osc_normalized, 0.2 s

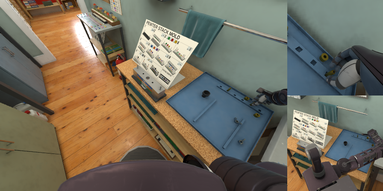R 377 -642 39, 0 0 -100, 65 -76 0, 17, tips 13 25 104, 20 54 105, 5 54 105, -8 33 56, -18 33 50. Base. Camera 122 -6 507, 57 -2 -82, -3 -100 0

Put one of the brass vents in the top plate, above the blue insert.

[0.003, 0.001, -0.020, 0.000, 0.000, 0.000, 0.58, 0.000, 0.000, 0.000, 0.000, 0.000, 0.000, 0.000, 0.000, 0.000, 0.000, 0.000, 0.000, 0.000, 0.000, 0.000, 0.000, 0.000, 0.000]
